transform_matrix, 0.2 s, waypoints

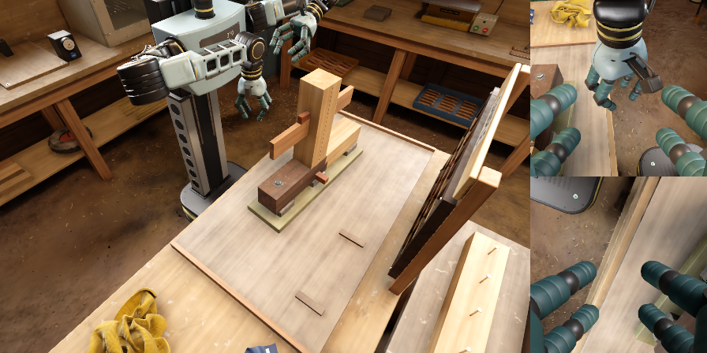R 340 -106 219, 2 1 -100, 92 39 2, 31, tips 18 -23 132, 19 24 131, -19 23 131, -19 -23 131. L 356 33 379, -11 -86 -50, -99 13 -1, 59, tips 18 38 131, 19 -37 131, -19 -38 131, -19 38 131. Base. Camera 860 -722 807, -41 53 -75, 79 61 0
right matrix: -0.389 0.921 0.018 0.340 0.921 0.389 0.008 -0.106 0.001 0.020 -1.000 0.219; gripper: 0.031; thumb: 0.018 -0.023 0.132; index: 0.019 0.024 0.131; middle: -0.019 0.023 0.131; ring: -0.019 -0.023 0.131
left matrix: -0.072 -0.992 -0.105 0.356 -0.493 0.127 -0.860 0.033 0.867 -0.010 -0.499 0.379; gripper: 0.059; thumb: 0.018 0.038 0.131; index: 0.019 -0.037 0.131; middle: -0.019 -0.038 0.131; ring: -0.019 0.038 0.131
base: 0.000 0.000 0.000

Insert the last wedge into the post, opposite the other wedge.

right matrix: -0.389 0.921 0.018 0.340 0.921 0.389 0.007 -0.106 -0.001 0.019 -1.000 0.219; gripper: 0.030; thumb: 0.019 -0.024 0.132; index: 0.019 0.023 0.131
left matrix: -0.070 -0.991 -0.114 0.350 -0.494 0.134 -0.859 0.034 0.867 -0.004 -0.499 0.379
